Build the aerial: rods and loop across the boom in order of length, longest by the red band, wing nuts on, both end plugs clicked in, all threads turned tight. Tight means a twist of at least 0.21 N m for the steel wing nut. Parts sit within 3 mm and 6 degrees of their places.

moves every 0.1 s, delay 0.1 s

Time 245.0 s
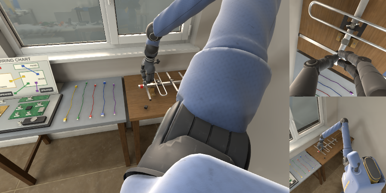C540 R502633451487597521549524416000t500492674i515509677m485509677e581477383 E437540

Ri500493497
hold
hold
R500498499497500498500t500505498i500494498m500495498
R500497500493500496500t500502499i500498499m500498499
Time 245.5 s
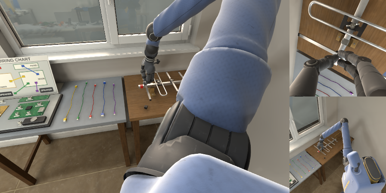C540 R502633451487597521549524416000t500492674i515509677m485509677e581477383 E437540

R499496500491500494500t500499500i500501500m500501500
R499496500490500493500t500498500i500502500m500502500e474502515
R499497500489500493500t500497500i500503500m500503500e470503517
R499497501489500493500t500496500i500504500m500504500
R499498501490500494500t500487501i500512501m500512501
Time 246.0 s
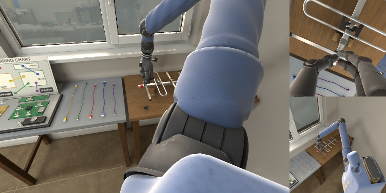C540 R502632452496600507551508414000t500490675i515511677m485510677e571477388 E437540

R499498500492500495500t500485501i500513501m500514501
R500498499495500497500t500488501i500511501
R500498499t500494501
hold
Rm500501500
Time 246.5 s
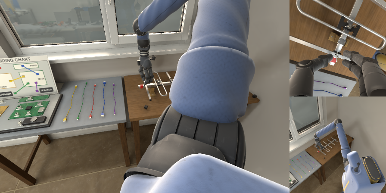C540 R502632452505600492550491414029t500473676i515525678m485525678e561478392 E437540

R502498498t500499500
R509498497501501501500
R517498495501502501500
R520499491500503500500
R517499487500503500500
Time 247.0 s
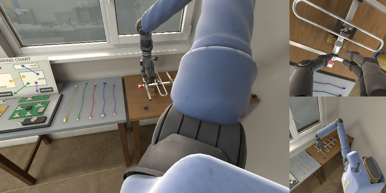C540 R507632451504600493549492413032t500472676i515526678m485526678e565478391 E437540

R510499483500502500500
R503499480500502500500
R495498480500502500500t500503500
R489498483500502500500t500504500
R483499490499502500500
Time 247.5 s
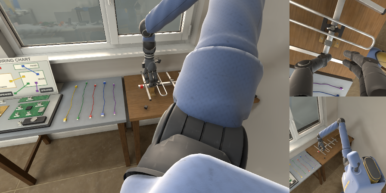C540 R509632442503600493545492411033t500471677i515526678m485526678e570476387 E437540

R481499497499502500500
R482499504500502500500
R485499510500502500500t500498500
R491499516500502500500t500496500
R499499518500502500500
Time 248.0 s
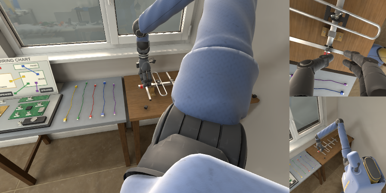C539 R500632444503600492541491409027t500476676i515526678m485526678e567479391 E437540

R507499516500502500500t500494501
R513499512500503500500t500494501
R517498505
R519498499501502500500t500497501
R518498491501503500500
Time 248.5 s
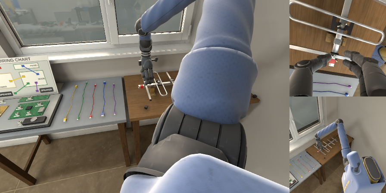C540 R504632450503600491538491408034t500470676i515526678m485526678e567480392 E437540

R514498485500503500500t500502500
R506499480500502500500
R498499480500502500500t500505499
R491499482500503500500t500506499
R485498486t500506499
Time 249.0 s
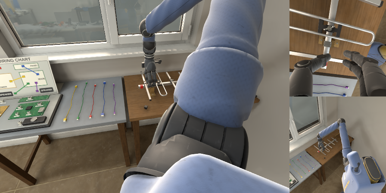C540 R508633443502600492533492406035t500469677i515526678m485526678e573479388 E437540

R481498493500502500500e489506508
R480498501500502500500t500502500
R484499508499502500500
R489499514499502500500t500498501
R496499517500502500500t500496501
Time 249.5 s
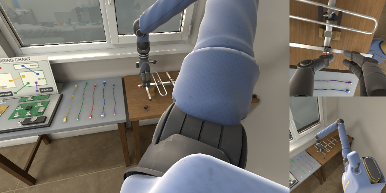C539 R500632443503600492529491405027t500477676i515526678m485526678e569480391 E437540

R503499518501502500500t500494501
R510499514501502501500
R516498509500503501500t500494501
R519498502500503500500t500495501
R519498495
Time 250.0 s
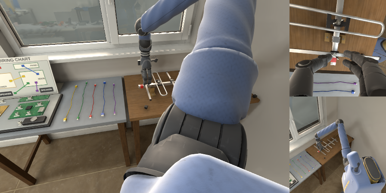C540 R503632450501600491524491403033t500471677i515526678m485526678e569482392 E437540

R514498487501502500500
R509498482500503500500
R502499480500503500500t500503500
R495499481500502499500t500505499
R488499484500502499500t500506499
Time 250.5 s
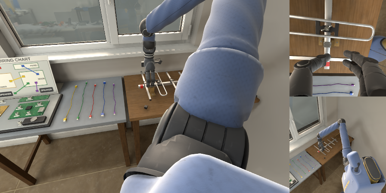C540 R508632443501600492520492402037t500467678i515526678m485526678e574480388 E437540

R483499489499502500500t500506499
R480499497499502501500t500505499
R481499505500502500500
R486499512500502500500
R492499516500502500500t500497501
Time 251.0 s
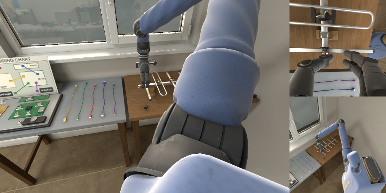C539 R499632442502600492516492402027t500477676i515526678m485526678e572482391 E437540

R500499517500502501500t500495501
R507498516500502501500t500494501
R514498512501502500500t500493501
R518498506501503500500t500494501
R519498498500503500500
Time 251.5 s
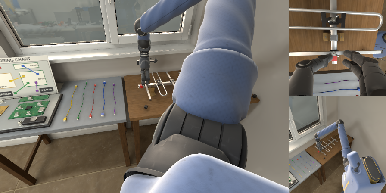C540 R501633449501600491513491401030t500474676i515526678m485526678e570485393 E437540

R518498490500502500500t500498501e508497495
R512499484500502500500
R505499480500503500500t500502500
R497499480t500504500
R491498482500502499500t500505499
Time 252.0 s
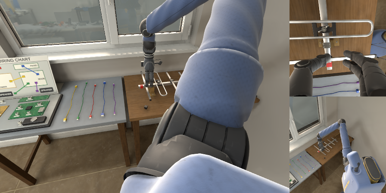C540 R507633444500600492507492401037t500467678i515526678m485526678e576482389 E437540

R485498488500502499500t500506499
R481499494500502500500t500506499
R481499502500502501500t500504499
R483499509500502501500
R489499515500502500500
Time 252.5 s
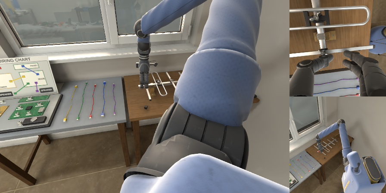C539 R500633440500600492504492400028t500475676i515526678m485526678e574484391 E437540

R497499518500502500500t500497501
R505498517500503500500t500495501
R511498513t500494501
R516499508500502500500t500493502
R519499502500503500500
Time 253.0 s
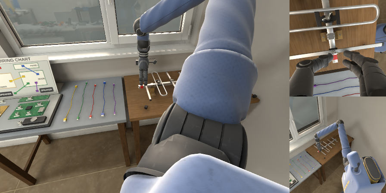C540 R500633449500600491499491400029t500474676i515526678m485526678e572487394 E437540

R517499493501503500500t500496501
R512498488501502500500t500499500i500496500m500496500
R501498499505501500500t500502499i500495500
R491499512509501499500t500502499i500495500m500496500
R491499512t500503499i500499500m500499500
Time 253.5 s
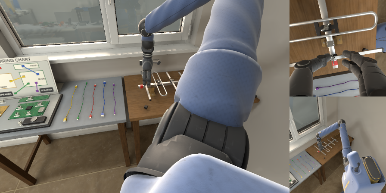C540 R504633450499600496496496400031t500469677i515523678m485523678e576486391 E437540

R497499504502500500500t500509498i500495498m500495499
Rt500503500i500498500m500497500
R501497498t500504500
R500497499501500500500t500503501
hold
